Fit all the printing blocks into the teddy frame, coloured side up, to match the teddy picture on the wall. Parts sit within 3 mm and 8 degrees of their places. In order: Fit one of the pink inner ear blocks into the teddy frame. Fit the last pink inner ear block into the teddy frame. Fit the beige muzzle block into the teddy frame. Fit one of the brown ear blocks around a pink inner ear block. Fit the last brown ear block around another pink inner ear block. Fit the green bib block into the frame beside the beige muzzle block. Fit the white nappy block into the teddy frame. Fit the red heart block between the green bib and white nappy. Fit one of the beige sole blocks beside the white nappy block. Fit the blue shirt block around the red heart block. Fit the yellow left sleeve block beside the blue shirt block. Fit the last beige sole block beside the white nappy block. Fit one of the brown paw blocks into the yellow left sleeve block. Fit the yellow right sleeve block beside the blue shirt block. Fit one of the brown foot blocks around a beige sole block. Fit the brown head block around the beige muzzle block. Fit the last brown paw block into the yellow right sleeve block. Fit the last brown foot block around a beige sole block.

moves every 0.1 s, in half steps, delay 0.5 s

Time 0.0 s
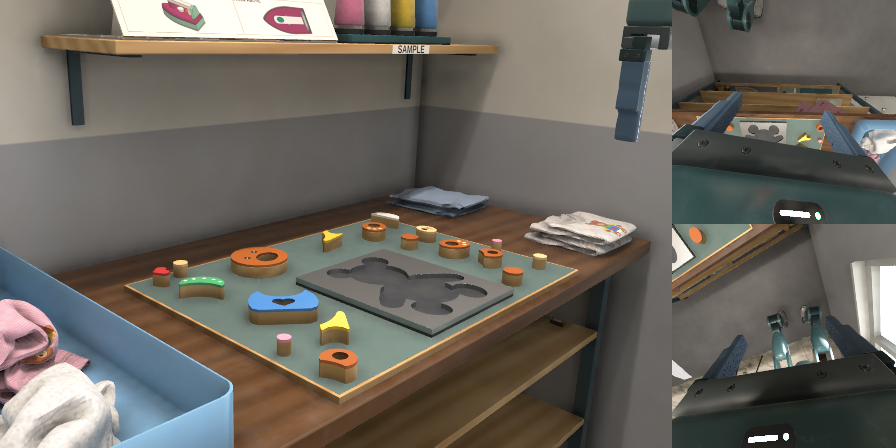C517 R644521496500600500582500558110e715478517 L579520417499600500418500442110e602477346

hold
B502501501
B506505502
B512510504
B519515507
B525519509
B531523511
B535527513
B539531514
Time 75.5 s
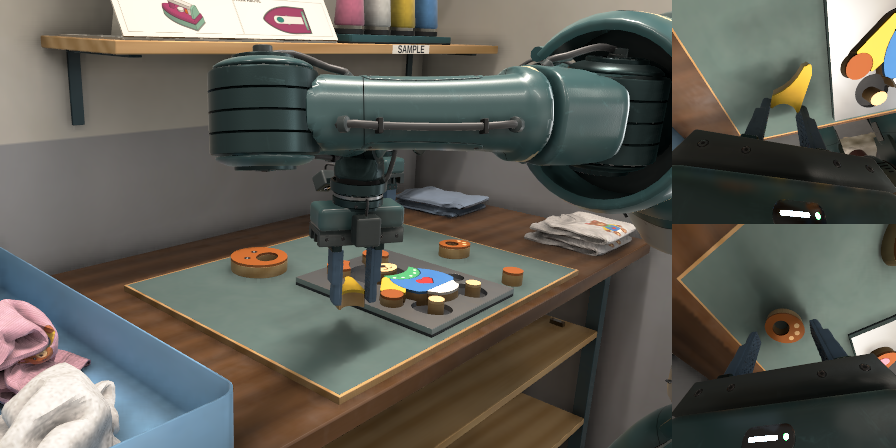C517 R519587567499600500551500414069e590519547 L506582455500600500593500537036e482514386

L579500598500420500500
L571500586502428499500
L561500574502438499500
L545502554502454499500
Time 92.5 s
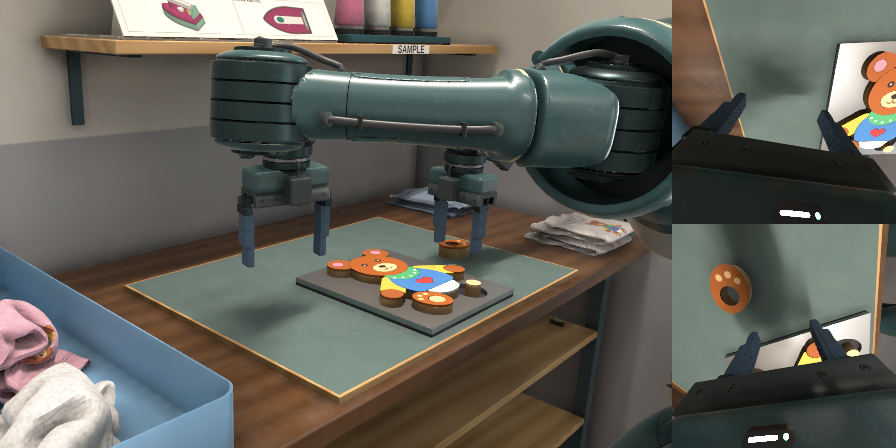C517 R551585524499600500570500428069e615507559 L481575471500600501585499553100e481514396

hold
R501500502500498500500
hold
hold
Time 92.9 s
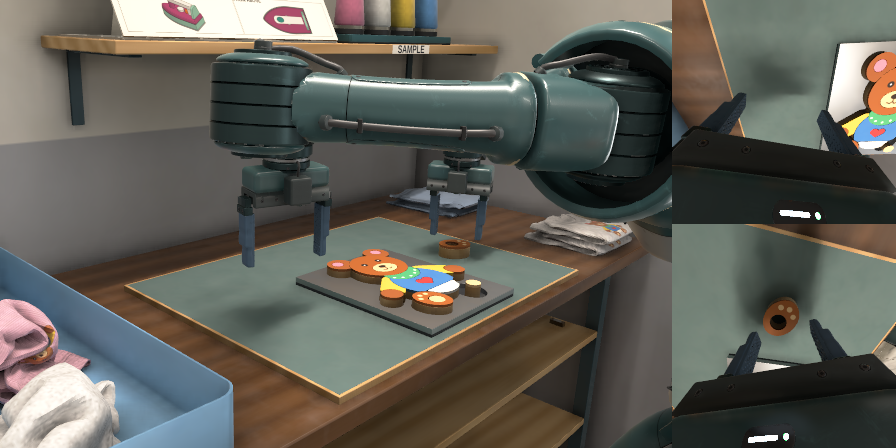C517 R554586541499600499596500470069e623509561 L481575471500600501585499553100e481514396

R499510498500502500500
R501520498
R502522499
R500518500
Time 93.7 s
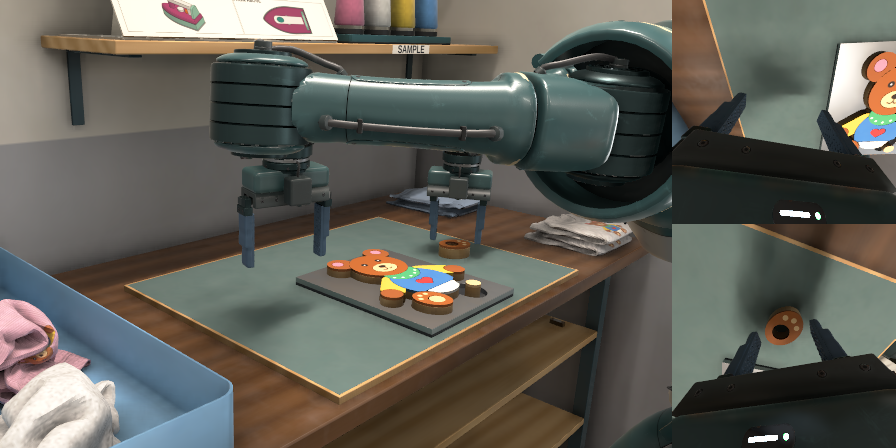C517 R554589543500600500597500477069e623510561 L481575471500600501585499553100e481514396

hold
hold
hold
R500498500
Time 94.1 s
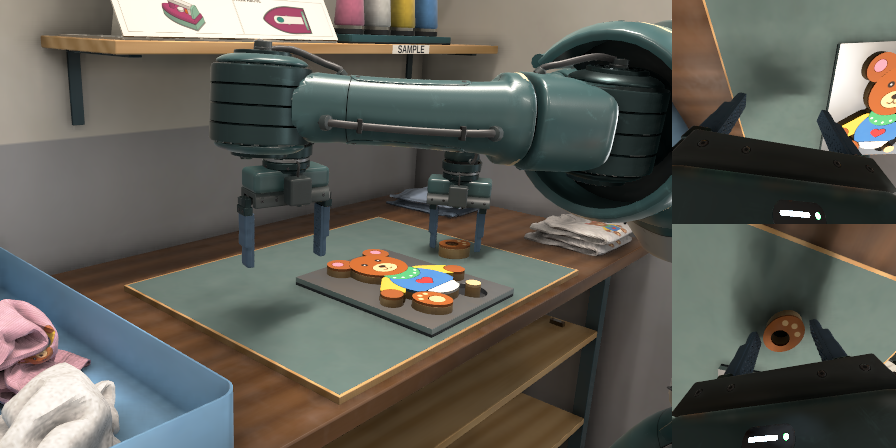C517 R554593543500600500597500476067e623512561 L481575471500600501585499553100e481514396

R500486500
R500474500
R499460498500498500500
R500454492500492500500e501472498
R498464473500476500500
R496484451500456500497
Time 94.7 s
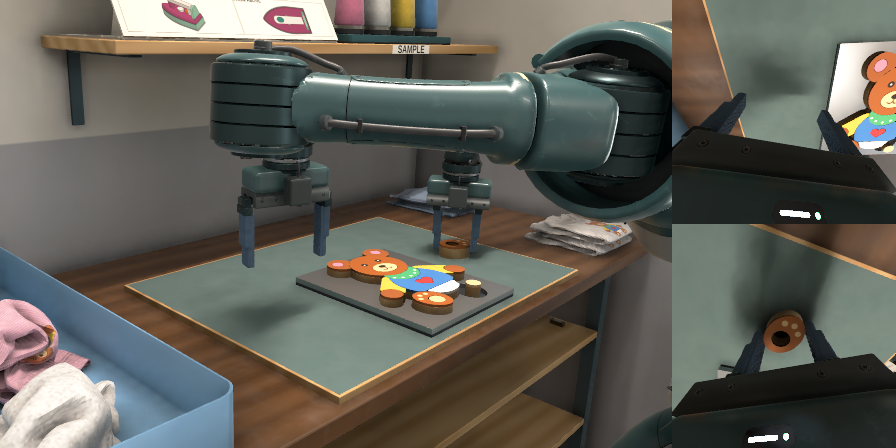C517 R554593543500600500597500476055e623512561 L481575471500600501585499553100e481514396

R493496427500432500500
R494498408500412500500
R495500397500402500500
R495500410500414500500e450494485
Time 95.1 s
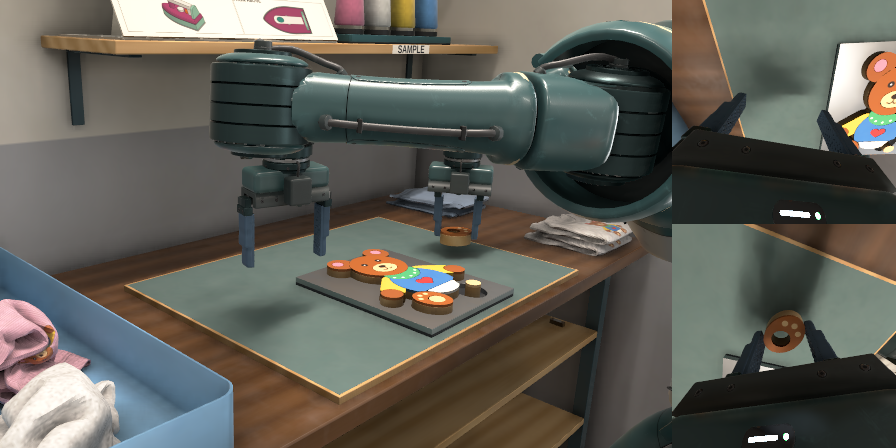C517 R554585542500600500598500479055e624508561 L481575471500600501585499553100e481514396

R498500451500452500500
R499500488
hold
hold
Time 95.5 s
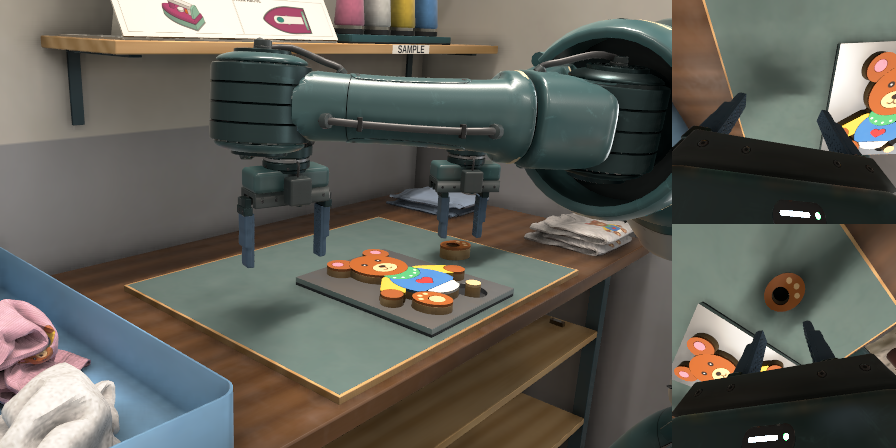C517 R553583527500600500597500526052e618507560 L481575471500600501585499553100e481514396

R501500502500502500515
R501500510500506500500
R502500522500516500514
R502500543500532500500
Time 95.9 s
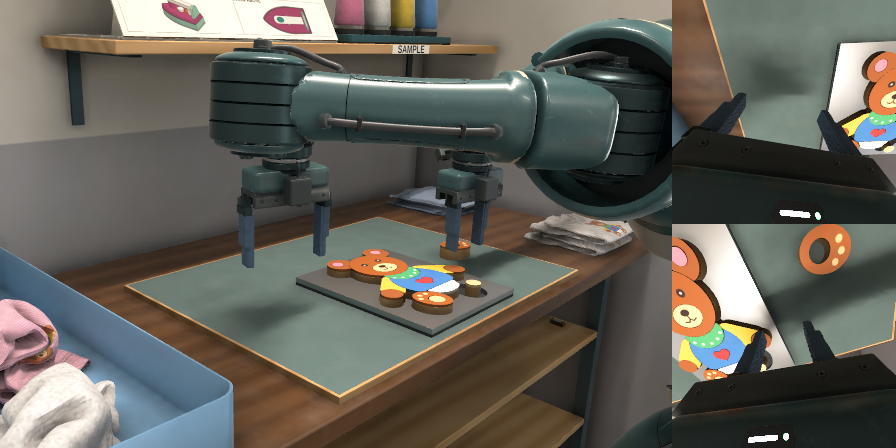C517 R553583516499600501579500561052e611506557 L481575471500600501585500553100e481514396

R504500563500546500500
R505500580500558500500
R505502582500560500500
R504508570500552500500
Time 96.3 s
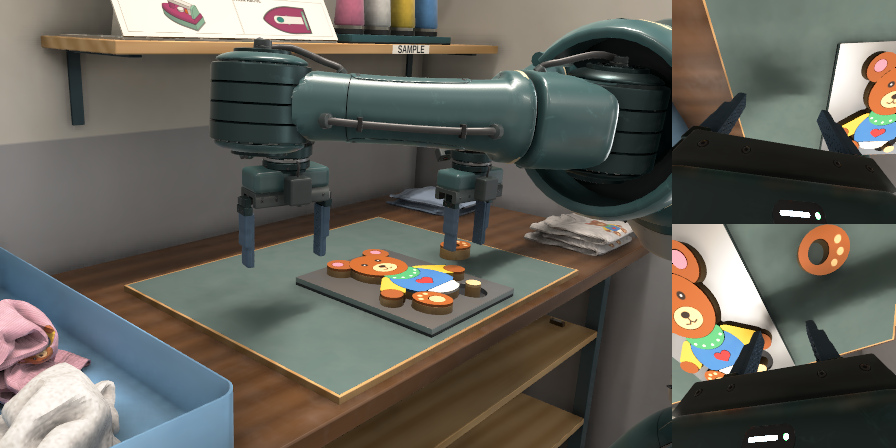C517 R553583516499600501580500560064e612506558 L481575471500600501585499553100e481514396

R503514553500540500500
R501520533500522500500
R502522514500510500500
R501514504
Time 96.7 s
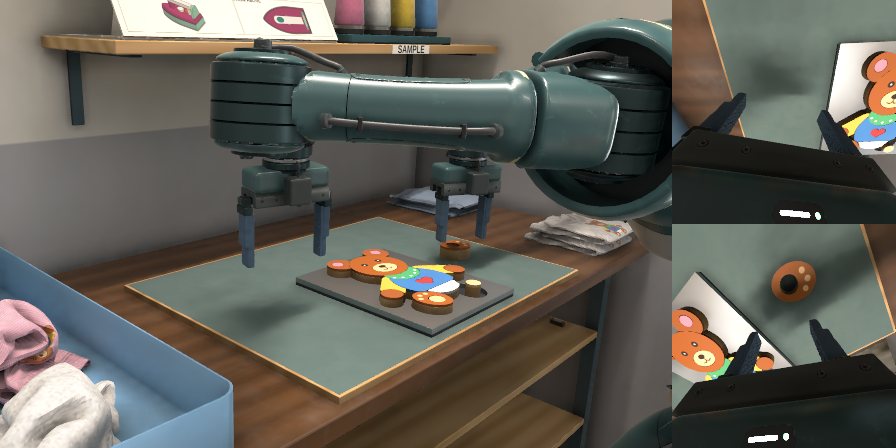C517 R554583531499600500596500526069e621507560 L481575471500600501585499553100e481514396

hold
hold
R499510498502508499500
R501518498502516499500e491500498
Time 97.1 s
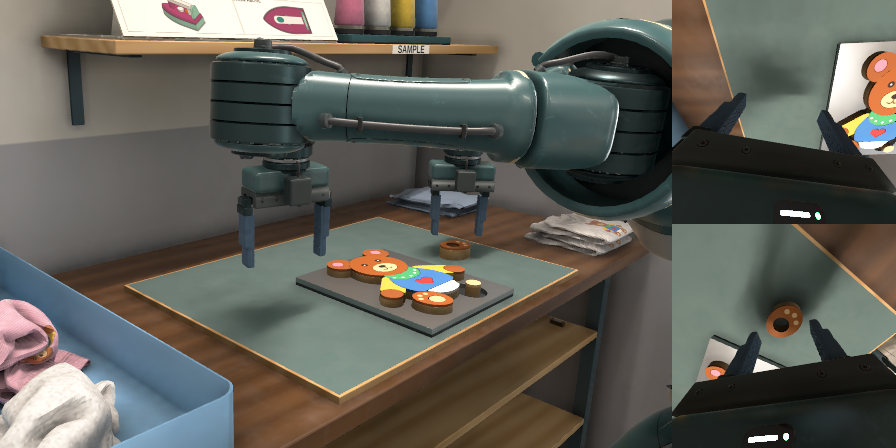C517 R554585541500600500600500502069e623509561 L481575471500600501585499553100e481514396

R502522499500512500500
R500518500
R500516500
R500510500500500500484
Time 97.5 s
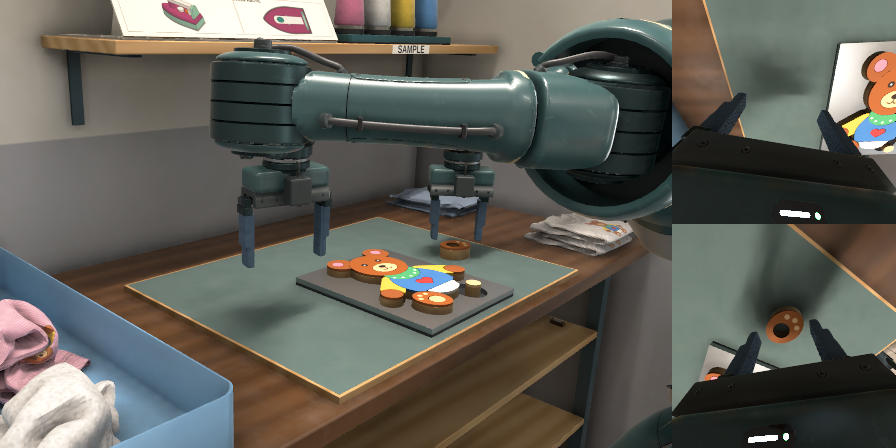C517 R554587541500600500600500501069e623510561 L481575471500600501585499553100e481514396

R500506500
hold
hold
hold
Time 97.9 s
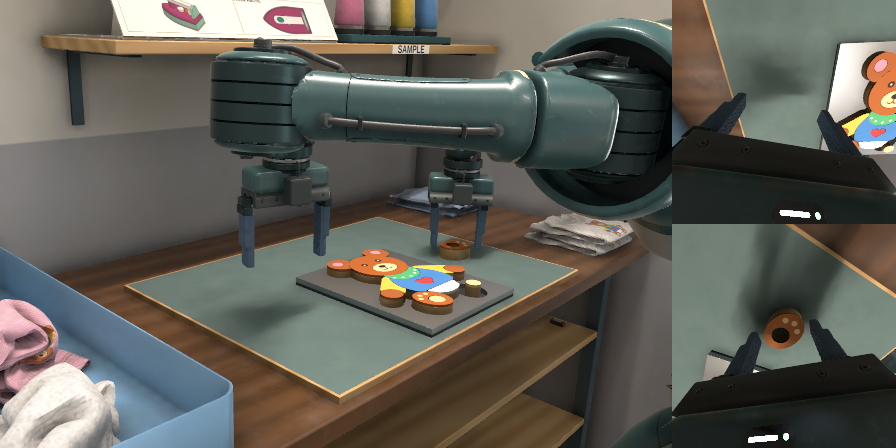C517 R554591541500600501600500493069e622511561 L481575471500600501585500553100e481514396

hold
R498496501500500500497
R498486501
R499474498
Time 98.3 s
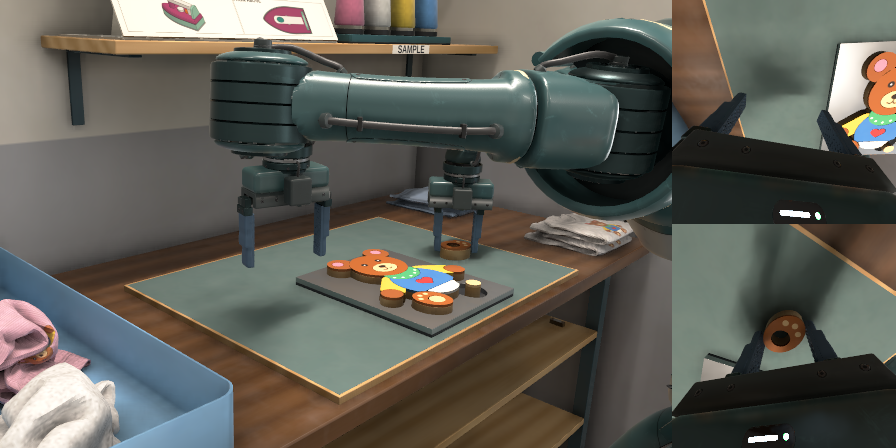C517 R554593541500600501600500493055e622511561 L481575471500600501585499553100e481514396

R501460496500498500500
R500452492500492500500
R499464475500478500500
R497484455500460500500
R494496429500438500500
R493498410500420500500e457490490
